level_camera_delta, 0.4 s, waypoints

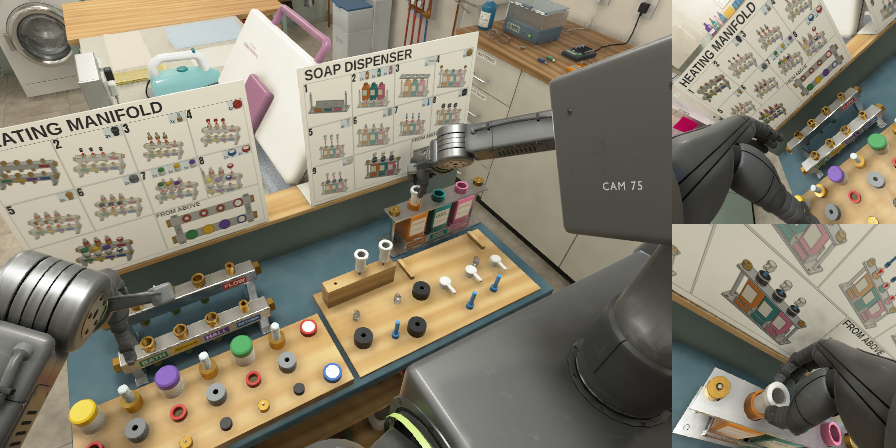R 193 622 768, -1 100 0, -21 0 98, 22, tips 12 20 104, 20 55 105, 6 56 105, -9 36 47, -18 35 43. L -260 462 299, 0 100 0, 45 0 -89, 81, tips 13 10 103, 18 -89 104, 3 -90 105, -11 -90 102, -24 -88 86. Base. Camera 794, 1 69 72, 100 -1 0

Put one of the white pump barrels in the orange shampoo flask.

R500527500500500500485t501514496i499493498m500493497r500499499l501499501 L500500500 B500500500
